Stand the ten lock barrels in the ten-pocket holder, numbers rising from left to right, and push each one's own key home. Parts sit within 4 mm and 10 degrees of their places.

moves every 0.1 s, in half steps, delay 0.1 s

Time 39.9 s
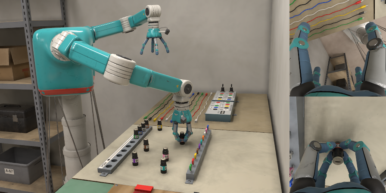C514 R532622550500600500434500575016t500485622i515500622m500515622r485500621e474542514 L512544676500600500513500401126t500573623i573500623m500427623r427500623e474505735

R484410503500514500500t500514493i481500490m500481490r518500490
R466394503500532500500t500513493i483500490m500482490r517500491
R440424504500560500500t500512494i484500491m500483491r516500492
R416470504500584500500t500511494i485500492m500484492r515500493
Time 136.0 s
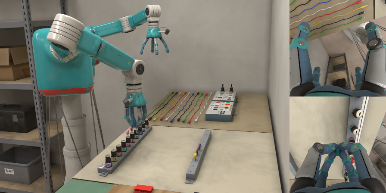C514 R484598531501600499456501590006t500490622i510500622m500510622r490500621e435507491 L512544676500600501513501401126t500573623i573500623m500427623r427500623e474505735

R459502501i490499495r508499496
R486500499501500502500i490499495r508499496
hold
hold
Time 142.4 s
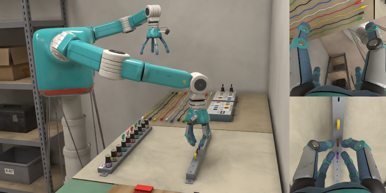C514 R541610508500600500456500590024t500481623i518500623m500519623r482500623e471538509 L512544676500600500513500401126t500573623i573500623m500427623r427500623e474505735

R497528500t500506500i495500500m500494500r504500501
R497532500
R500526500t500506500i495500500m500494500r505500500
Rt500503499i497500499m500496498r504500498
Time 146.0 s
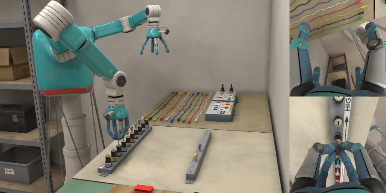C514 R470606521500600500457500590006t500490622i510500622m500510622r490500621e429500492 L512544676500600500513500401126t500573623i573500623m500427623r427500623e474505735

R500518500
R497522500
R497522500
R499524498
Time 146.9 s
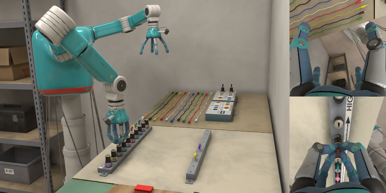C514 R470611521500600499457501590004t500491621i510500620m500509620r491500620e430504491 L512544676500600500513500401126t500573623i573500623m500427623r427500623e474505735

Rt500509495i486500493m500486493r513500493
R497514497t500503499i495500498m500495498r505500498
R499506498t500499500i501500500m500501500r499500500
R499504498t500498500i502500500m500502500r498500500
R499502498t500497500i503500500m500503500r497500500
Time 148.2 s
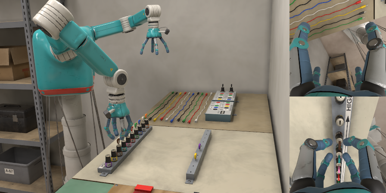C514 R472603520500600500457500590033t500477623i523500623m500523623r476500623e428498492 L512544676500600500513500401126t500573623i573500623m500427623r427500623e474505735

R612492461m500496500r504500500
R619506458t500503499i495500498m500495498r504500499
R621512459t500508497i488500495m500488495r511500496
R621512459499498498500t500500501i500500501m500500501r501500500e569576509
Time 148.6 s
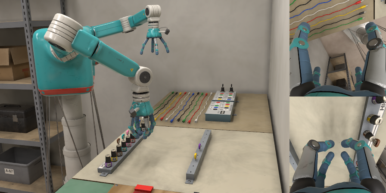C514 R496603512499600500457499590022t500482622i517500622m500518622r481500622e435509491 L512544676500600500513500401126t500573623i573500623m500427623r427500623e474505735

R621510456i503500502m500503502
R621510456
R615512459t500498500
R609510461
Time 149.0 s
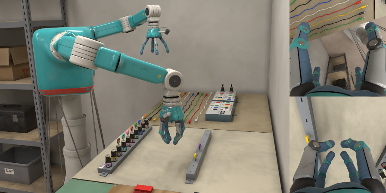C514 R521606503499600501456499590023t500482624i518500623m500518623r482500622e451525494 L512544676500600500513500401126t500573623i573500623m500427623r427500623e474505735

R583516468i501500500
R553522478
R524516488
R506504495
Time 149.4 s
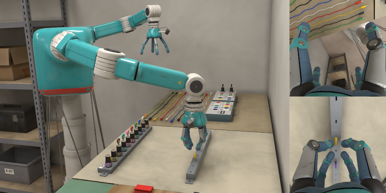C514 R537610498499600501456499590024t500481623i518500623m500518623r481500623e467536505 L512544676500600500513500401126t500573623i573500623m500427623r427500623e474505735

hold
hold
R497512500
R497526500t500504500i496500500m500496500r503500501
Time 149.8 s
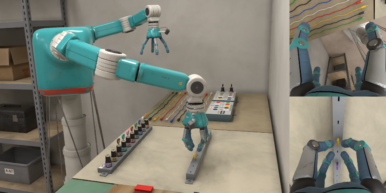C514 R537610498499600500456500590024t500481623i519500623m500518623r481500623e468537506 L512544676500600500513500401126t500573623i573500623m500427623r427500623e474505735

R497532500t500505500i495500500m500495500r504500501
R499528498t500505500i495500500m500495500r505500500
R499518498t500505500i495500500m500495500r506500500
Rt500506497i491500495m500491495r510500495
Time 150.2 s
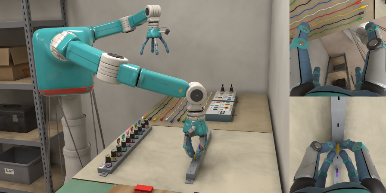C514 R537617498499600500456500590014t500486623i514500623m500514623r485500623e469540508 L512544676500600500513500401126t500573623i573500623m500427623r427500623e474505735

R497498500t500502500i498500500m500498500r503500500
Rt500502499i495500498m500496498r504500498
Rt500506497i490500495m500490495r509500495
R500492500t500510494i485500491m500485491r515500491
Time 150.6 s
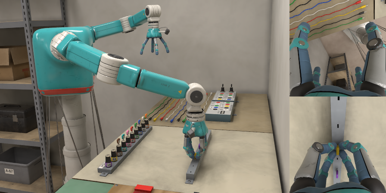C514 R537618498499600500456500590009t500489623i511500623m500511623r488500623e469541508 L512544676500600500513500401126t500573623i573500623m500427623r427500623e474505735

R500472500t500509495i487500493m500487493r512500493
R493446501t500508496i488500494m500488494
R470420505i487500493m500487493r513500493e461442457
R440410510t500509495
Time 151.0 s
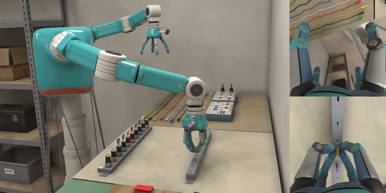C514 R536610498500600500456500590006t500490622i510500622m500510622r490500622e467538506 L512544676500600500513500401126t500573623i573500623m500427623r427500623e474505735

R402434516t500508495i488500493m500488493r512500493
R374468522t500508496r511500494
R359490524t500507496i489500494m500489494
R359496524
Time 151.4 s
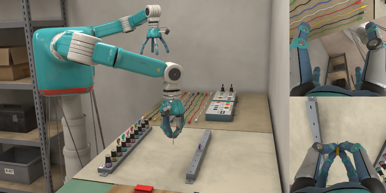C514 R515599501500600499456501590006t500490622i510500622m500510622r490500622e450522494 L512544676500600501513501401126t500573623i573500623m500427623r427500623e474505735

R361498525r510500495
R361498525
R363498526503502500500
R372498523
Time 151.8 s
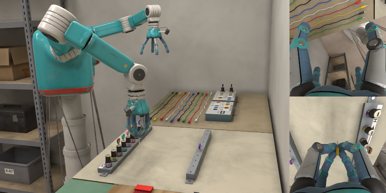C514 R486599506501600499456501590006t500490622i510500622m500510622r490500622e431503491 L512544676500600501513501401126t500573623i573500623m500427623r427500623e474505735

R397500518501500502500
R427504513i490499495m500490495e478470514
R463504506
R489500502
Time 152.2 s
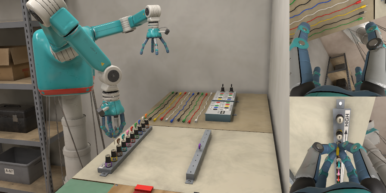C514 R466600510500600500457500590007t500490622i510500622m500510622r490500622e423489496 L512544676500600500513500401126t500573623i573500623m500427623r427500623e474505735

Ri490499494r509499495
Rt500506497i490499495
R500500500i490499495m500490495
R500512500i491499495
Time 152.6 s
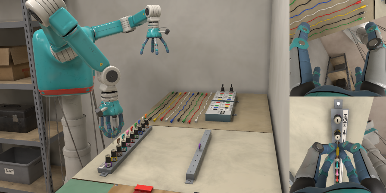C514 R466600510500600500456500590007t500490622i510500622m500510622r490500622e423488496 L512544676500600500513500401126t500573623i573500623m500427623r427500623e474505735

R499524498
R499526498
R500518500i491499495m500491495r508499496
R500512500
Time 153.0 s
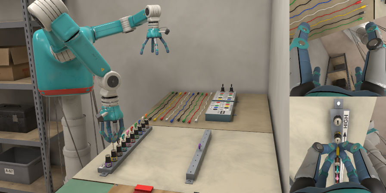C514 R466605510500600500456500590007t500490622i510500622m500510622r490500622e425492495 L512544676500600500513500401126t500573623i573500623m500427623r427500623e474505735

R497508500
R497506500
hold
hold
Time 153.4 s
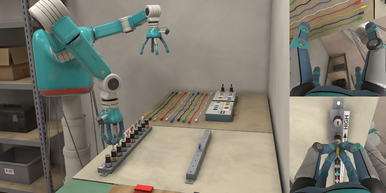C514 R466607510500600500456500590007t500490622i510500622m500510622r489500622e425494494 L512544676500600500513500401126t500573623i573500623m500427623r427500623e474505735

Ri491499495r509499495
R500500500i491499495r509499495
R500508500i491499495r509499495
R500516500i491499495r509499496
R497520500i491499495r509499496
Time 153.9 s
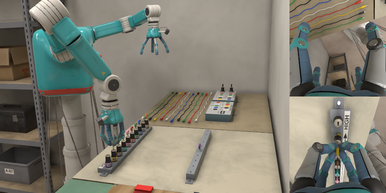C514 R466608510500600500456500590007t500490622i510500622m500510622r490500622e426495493 L512544676500600500513500401126t500573623i573500623m500427623r427500623e474505735

R497524500t500507496i490499495m500490495r509499495
R499524498i490499495r509499495
R499526498t500506497i490500495m500490495r510500495
R499526498t500507496i487500493m500487493r512500493
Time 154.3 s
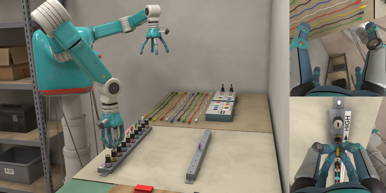C514 R466610510501600499456501590006t500490621i510500622m500509622r490500621e427497493 L512544676500600500513500401126t500573623i573500623m500427623r427500623e474505735

Rt500509495i486500491m500486491r514500492
Ri485500491m500485491
Rt500510495i484500491m500484491r515500492
Rt500508496i488500494m500488494r512500494
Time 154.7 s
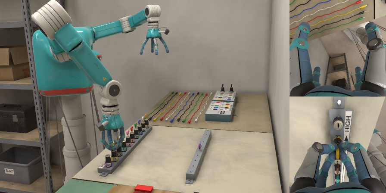C514 R466612510501600500457501590005t500491621i509500621m500509621r491500621e427499492 L512544676500600500513500401126t500573623i573500623m500427623r427500623e474505735

R499508498t500503499i496500498m500496498r504500498
R499504498t500499500i501500500m500501500r499500500
R499502498t500498500i502500500m500502500r498500500
Rt500497500i503500500m500503500r497500500
R497500500t500496500i504500500m500504500r496500500
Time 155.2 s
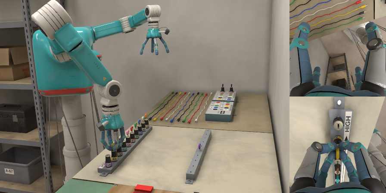C514 R466612510500600500457500590010t500488622i511500622m500511621r488500621e427499492 L512544676500600500513500401126t500573623i573500623m500427623r427500623e474505735

R497496500t500489501i511500501m500512501r488500501
R497490500t500490501i511500501r489500502
R500480500t500492501
R503460500i505500501m500504501
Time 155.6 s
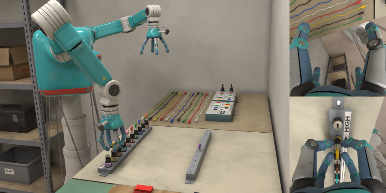C514 R466611510500600500456500590030t500478623i521500622m500521622r478500622e427498492 L512544676500600500513500401126t500573623i573500623m500427623r427500623e474505735

R510446502t500504501i497500501m500497501r503500501
R553452507t500505500
R600470511t500503500i498500500m500498500r502500500
R630492512t500506498i491500497m500491497r509500497
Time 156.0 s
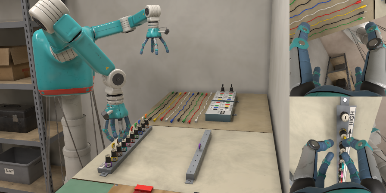C514 R473602511500600500456500590027t500480623i521500623m500521623r479500624e426494494 L512544676500600500513500401126t500573623i573500623m500427623r427500623e474505735

R638506513t500501500i498500500m500498500r502500500
R641510516
R639510514499498498500r498500501e591600514
R639512514e601588531
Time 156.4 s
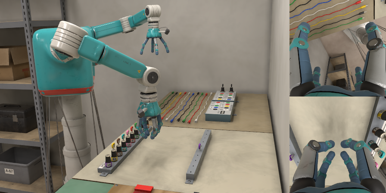C514 R503603514500600500457499590022t500482623i518500623m500518623r482500623e439514491 L512544676500600500513500401126t500573623i573500623m500427623r427500623e474505735

R639512514i501500500m500501500
R638512516
R630512512
R600518509
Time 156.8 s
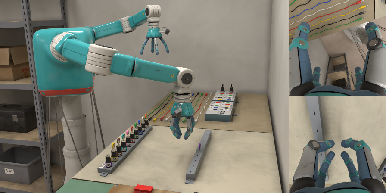C514 R533606518499600501456499590024t500482623i519500623m500519623r481500623e461532500 L512544676500600500513500401126t500573623i573500623m500427623r427500623e474506735

R565522505
R528516499
R507504499
hold
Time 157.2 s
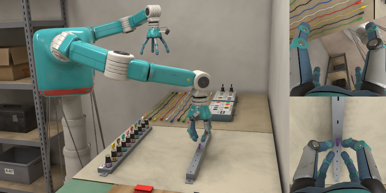C514 R545610519499600500456499590024t500482623i519500623m500519623r481500623e474539512 L512544676500600500513500401126t500573623i573500623m500427623r427500623e474506735

hold
R497512497
R497526497t500504500i496500500m500496500r504500500
R497532497t500505500i495500500m500495500r505500500
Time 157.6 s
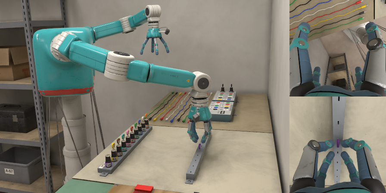C514 R545612519500600500456500590024t500482623i519500623m500519623r481500623e474540513 L512544676500600500513500401126t500573623i573500623m500427623r427500623e474506735

R499528498t500505500i495500500m500495500r505500500
R498516501t500504500i495500500m500495500r505500500
Rt500506497i490500496m500491496r510500496
Rt500502500i498500500m500498500r502500500
